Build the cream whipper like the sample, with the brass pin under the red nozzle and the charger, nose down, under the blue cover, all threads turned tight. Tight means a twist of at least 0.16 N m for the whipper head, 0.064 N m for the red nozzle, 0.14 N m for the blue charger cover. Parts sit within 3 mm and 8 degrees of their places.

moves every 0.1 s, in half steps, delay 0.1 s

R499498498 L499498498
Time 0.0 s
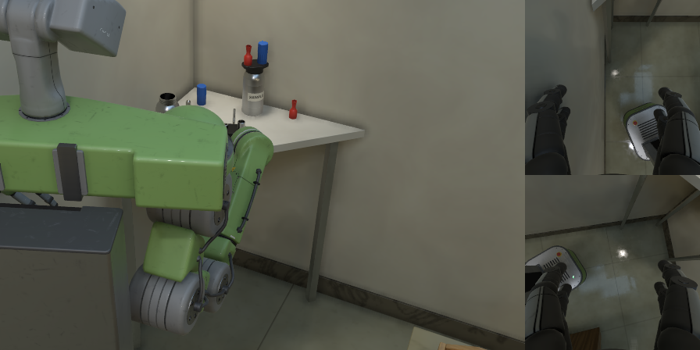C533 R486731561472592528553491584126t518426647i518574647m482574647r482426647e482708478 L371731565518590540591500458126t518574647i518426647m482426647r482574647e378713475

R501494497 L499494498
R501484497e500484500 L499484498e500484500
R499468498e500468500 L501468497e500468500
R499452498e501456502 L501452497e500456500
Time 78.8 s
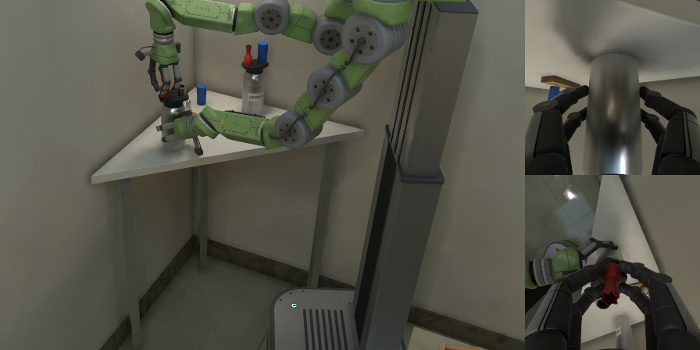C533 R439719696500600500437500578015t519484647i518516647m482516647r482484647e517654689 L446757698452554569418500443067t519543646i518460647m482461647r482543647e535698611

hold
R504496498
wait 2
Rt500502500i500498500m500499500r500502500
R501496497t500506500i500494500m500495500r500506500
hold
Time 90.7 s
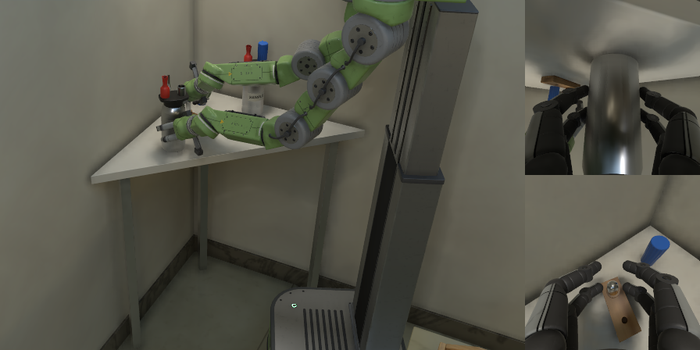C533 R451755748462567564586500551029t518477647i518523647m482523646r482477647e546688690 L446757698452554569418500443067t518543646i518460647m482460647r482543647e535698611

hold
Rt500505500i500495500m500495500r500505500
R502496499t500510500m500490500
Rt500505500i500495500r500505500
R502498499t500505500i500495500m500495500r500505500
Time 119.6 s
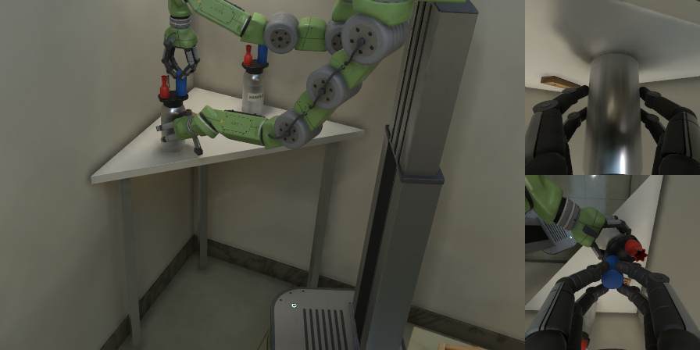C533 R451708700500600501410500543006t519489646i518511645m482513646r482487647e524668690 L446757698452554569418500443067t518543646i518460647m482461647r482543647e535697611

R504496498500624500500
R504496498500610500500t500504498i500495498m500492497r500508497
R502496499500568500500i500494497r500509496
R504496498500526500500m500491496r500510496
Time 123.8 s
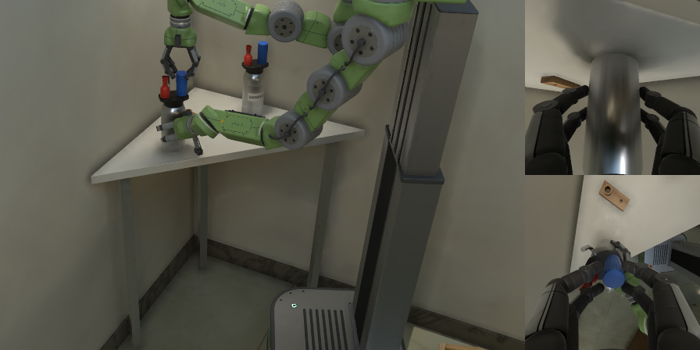C533 R451708700500600500600500503026t518479647i518521647m482521646r482479646e526659690 L446757698452554569418500443067t518543646i518460647m482461647r482543647e535698611

R503498497500378500500e498500501
R502498499500378500500e498500501
R502498499500378500500e498502501
R504498498498376501500
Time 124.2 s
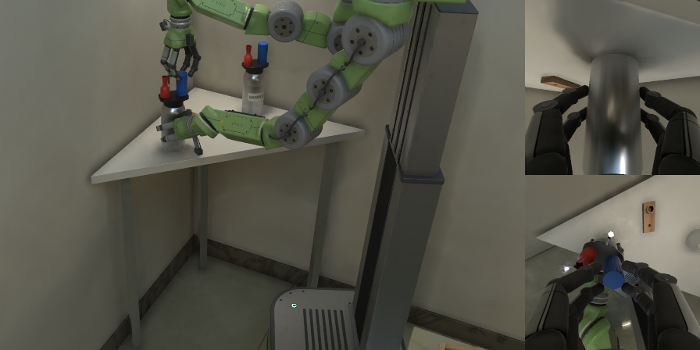C533 R451708700500600500562500578026t518479647i518521647m482521646r482479646e526659690 L446757698452554569418500443067t518543646i518460647m482461647r482543647e535698611

R503498497500376500500e498498501
R503498497501392502500
R503498497501422502500
R504498498500444500500
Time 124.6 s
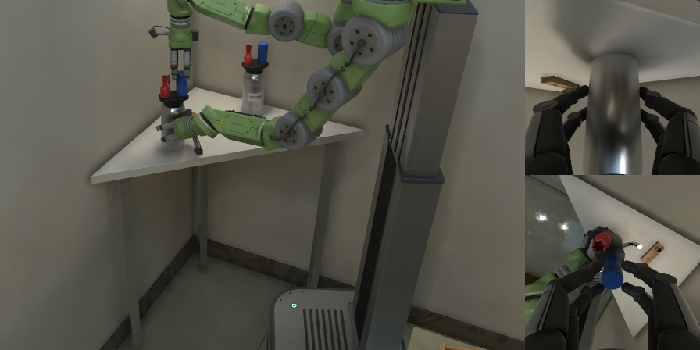C533 R451708700500600500487500599026t518479647i518521647m482521646r482479646e527659690 L446757698452554569418500443067t518543646i518460647m482461647r482543647e535699611

R502498499500450500500
R501498497500452500500e498472501
R499498498500462500500e498458501 Le494488502
R500498496
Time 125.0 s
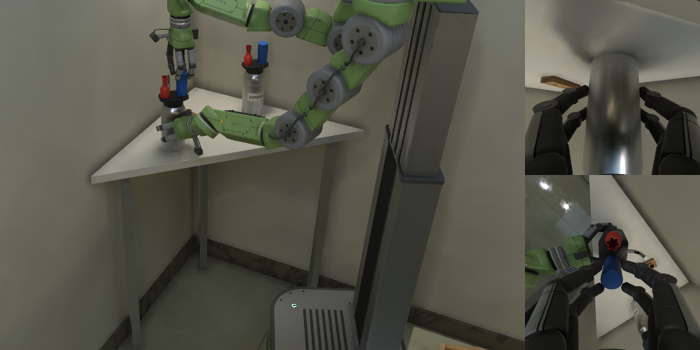C533 R451708700500600500454500589026t518479647i518521647m482521646r482479646e527656690 L446757698452554569418500443067t518543646i518460647m482461647r482543647e535698611

R503500497
hold
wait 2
R504500498t500503500i500497500m500498500r500502500
R506500498t500505500i500495500m500495500r500504500
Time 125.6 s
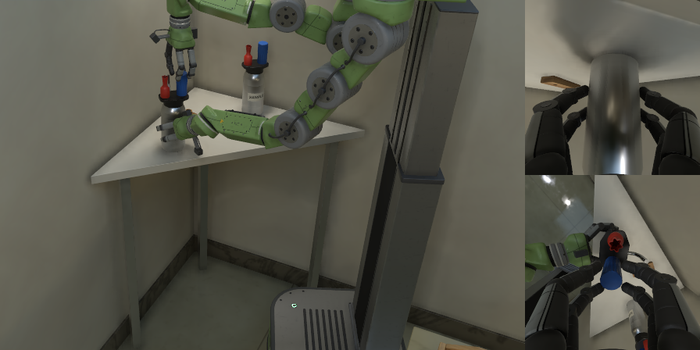C533 R451708700500600500450500587026t518479647i518521647m482521646r482479646e527652690 L446757698452554569418500443067t518543646i518460647m482461647r482543647e535697611

Ri500495500r500504500
Rt500505500i500495500m500495500r500504500
Rt500505500i500495500m500495500r500505500
R504498498500506500500
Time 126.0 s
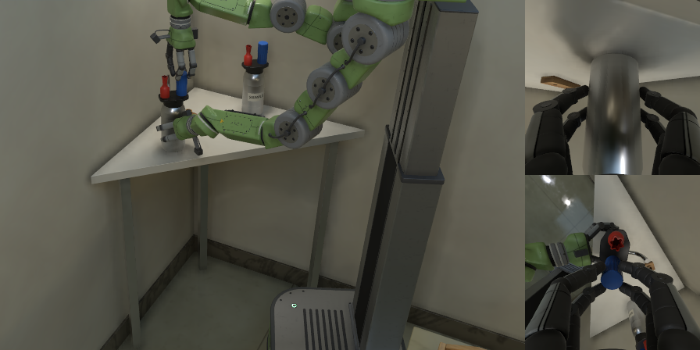C533 R451708700500600500450500587016t518484647i518516647m482517646r482483646e528652690 L446757698452554569418500443067t518543646i518460647m482461647r482543647e535697611

R504498498500546500500t500501499i500497499m500497499r500503499e496526502
R504498498500588500500t500505497i500492496m500491496r500508496 Le500504500
R504498498500612500500t500509496i500487494m500486494r500513494
R504496498500616500500t500512495i500484492m500483492r500516493
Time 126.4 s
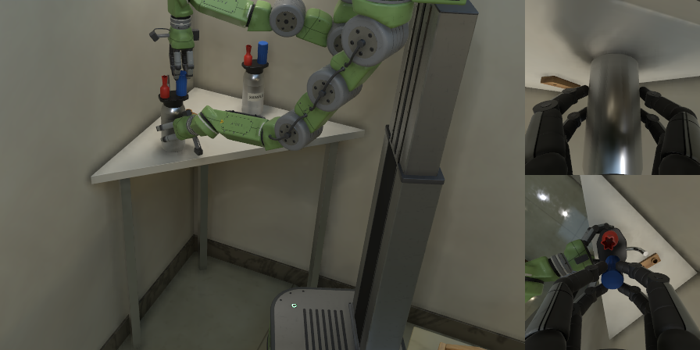C533 R451708700500600500479500598009t518487646i518512646m482514646r482486646e527656690 L446757698452554569418500443067t518543646i518460647m482461647r482543647e535699611

R504496498500618500500t500513495i500482492m500482492r500518492
R503496497500616500500t500512494i500482491m500482491r500519491
R503496497500616500500
R503496497500616500500
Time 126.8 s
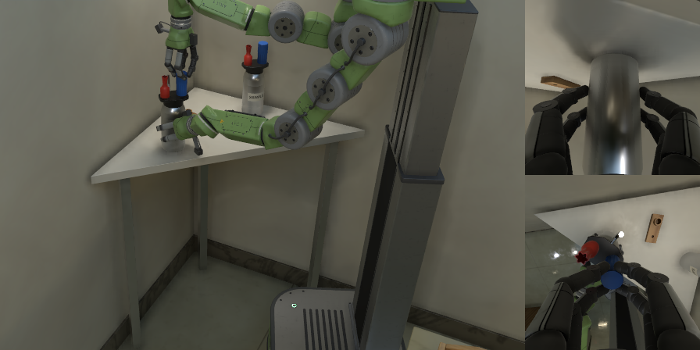C533 R451709700500600500558500582004t519490645i518510645m482511645r482488645e527660690 L446757698452554569418500443067t518543646i518460647m482461647r482543647e535698611

R502496499500618500500t499511495i500482491
R502496499500618500500
R503496497500618500500
R503494497500616500500
